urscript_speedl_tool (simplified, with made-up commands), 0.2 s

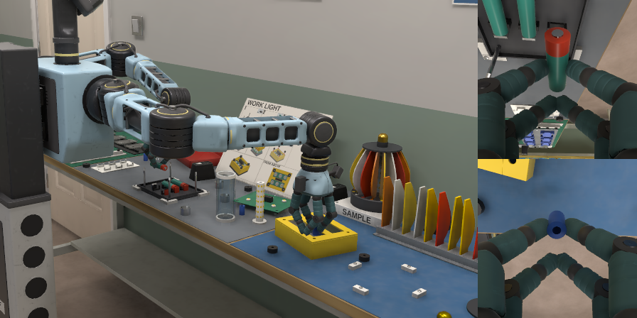R 169 499 1289, 0 100 0, 67 0 -74, 9, tips 19 -13 130, 19 12 130, -19 5 130, -19 -6 130. L -242 501 1830, -31 90 30, -70 0 -71, 11, tips 18 13 130, 19 -14 131, -19 -6 128, -19 5 128. Base. Camera 604, 1 26 97, 100 -2 0

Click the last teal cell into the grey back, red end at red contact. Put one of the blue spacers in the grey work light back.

right: speedl(in_tool([0.000, 0.000, 0.000, 0.00, 0.00, 0.00]), a=5)
right: rq_move(255)
right: set_thumb([0.000, 0.000, 0.000])
right: set_index([0.000, 0.000, 0.000])
right: set_middle([0.000, 0.000, 0.000])
right: set_ring([0.000, 0.000, 0.000])
left: speedl(in_tool([0.047, -0.002, 0.085, 0.03, 0.00, 0.07]), a=5)
left: rq_move(255)
left: set_thumb([0.000, 0.000, 0.000])
left: set_index([0.000, 0.000, 0.000])
left: set_middle([0.000, 0.000, 0.000])
left: set_ring([0.000, 0.000, 0.000])
set_base([0.000, 0.000, 0.00])
